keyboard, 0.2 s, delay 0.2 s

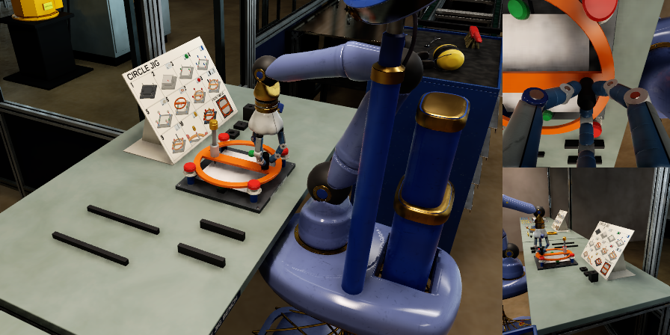R 41 659 1105, 0 100 0, 56 0 -83, 17, tips 0 -16 146, 14 9 146, -14 9 146. Base. Camera 747, 0 53 85, 100 0 0

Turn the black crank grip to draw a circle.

> a8 f1 s13 e8 x15
